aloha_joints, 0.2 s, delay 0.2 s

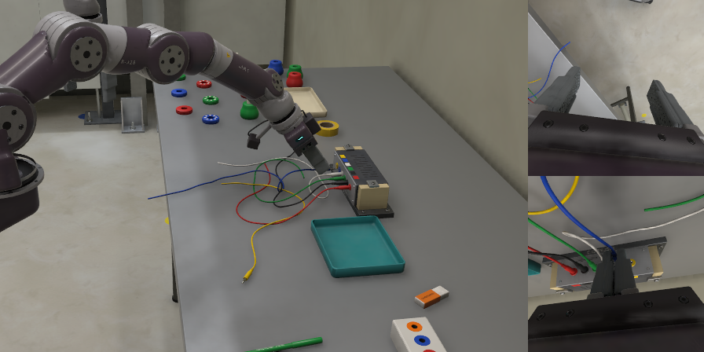R joints 18 60 32 30 -36 31 58, 663 -461 54, 38 -45 -81, 76 65 0, 6. L joints -35 24 11 91 0 54 35, 412 -53 213, 0 0 -100, 0 100 0, 94. Torso joints 708. Camera -587 -1028 727, 77 44 -46, 51 -86 3
[-0.603, 0.416, 0.189, 1.588, -0.001, 0.949, 0.603, 1.00, 0.321, 1.043, 0.563, 0.524, -0.629, 0.540, 1.009, 0.07, 0.708]

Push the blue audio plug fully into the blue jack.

[-0.602, 0.417, 0.188, 1.587, -0.001, 0.950, 0.603, 1.00, 0.322, 1.058, 0.561, 0.511, -0.636, 0.534, 1.013, 0.00, 0.708]
